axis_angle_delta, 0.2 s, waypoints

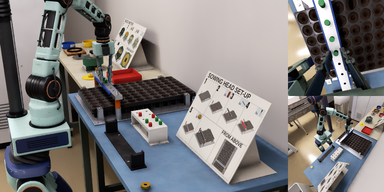R 360 309 1028, 0 1 -100, 100 1 0, 27. Base. Camera -147 -1669 1656, 31 89 -34, 94 -35 -4

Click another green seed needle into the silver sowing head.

position: 0.2 -0.4 2.0; rotation: -0.81 -0.58 -0.12 0.5
base: 0.0 0.1 0.0
